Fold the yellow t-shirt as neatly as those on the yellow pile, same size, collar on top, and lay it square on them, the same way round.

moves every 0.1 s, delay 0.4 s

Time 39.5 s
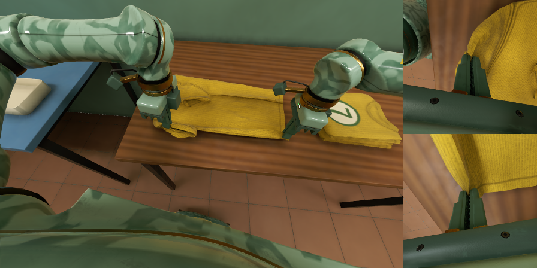C561 R565600303496599487525513596004e619530261 L475588307497600492524509597002e404538313 E514560

R502496510496500501500 L506490525497500501500
R503496510496500501500 L506492526497500501500
R503497510496500501500 L506494527498500500500
R502498511497500501500 L506497527498500500500
R502499511497499501500 L507500527498500501500e517504506
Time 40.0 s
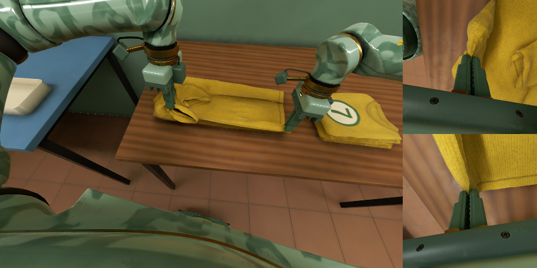C561 R567597308495598480524521595004e616528265 L478580319496599486524515596002e409533315 E514560

R503500511496499501500 L507502527498500501500e519506506
R503501510495500501500 L507504527498500501500
R503502510496500501500 L506506526498499501500
R502503510496500501500 L505509525498499501500
R502503510496500501500 L505511523498500501500
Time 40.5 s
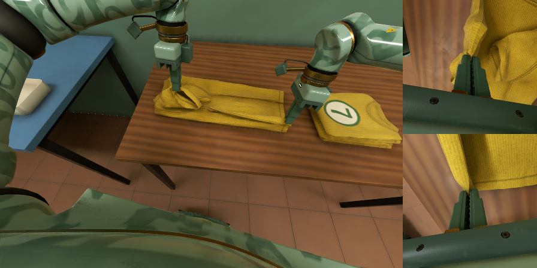C561 R568596314493596473523527593004e611528269 L482578333495598481524520595002e416532318 E514560

R502504509497500501500 L505512522498500501500
R502505507497500501500 L505513520498500501500
R502505507497500501500 L505514518498500500500
R502505507497500500500 L504516516498500500500
R501505505496500500500 L503516514498500501500
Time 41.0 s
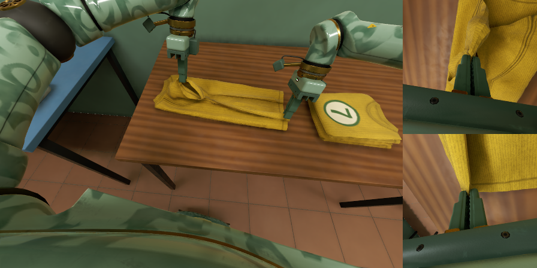C561 R569598320491594466523535591004e605529275 L485583347493597476523525594002e427535320 E514560

R501506504496500501500 L502516512
R501506504497500501500 L502516510499500501500
R501506504498500500500 L502515508498500500500
R501505503498500500500 L502514507498500500500
R500505502498500501500 L501513505
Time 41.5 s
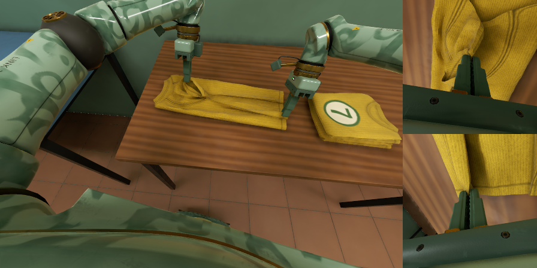C561 R570601323490591460522541588004e600531279 L488591356492595471523530593002e439540321 E514560

R500504501498500501500 L501512504499500501500
R500504501498500500500 L501510503
R501503501498500500500 L501509502499500500500
L500505501
R500500499
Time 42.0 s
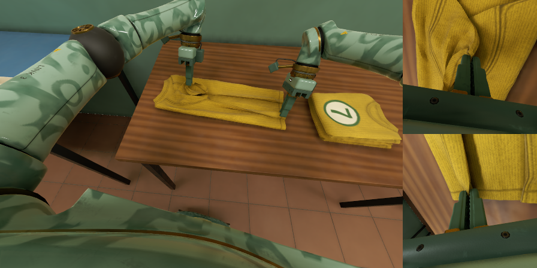C561 R571604325488589456522545586004e595534282 L489599360492595468523533592002e447545321 E514560

hold
L499499499
hold
hold
hold
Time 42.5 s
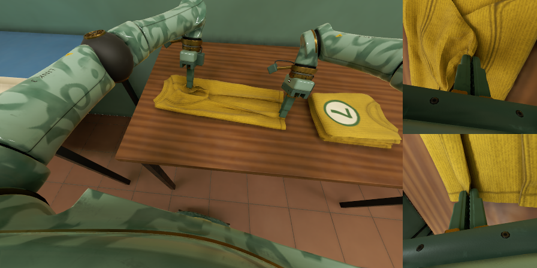C561 R571605326488588454521547585004e593536283 L489602361492594467523534591002e452547320 E514560

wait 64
R500499500502500499510 L500500501502500500510
R500499500505500499513 L501500503504500499515
R500498500506500499500 L501499503504500499500
R500498501506500499504 L501499503504501499504
R500498501506500498500 L501500503505500499500
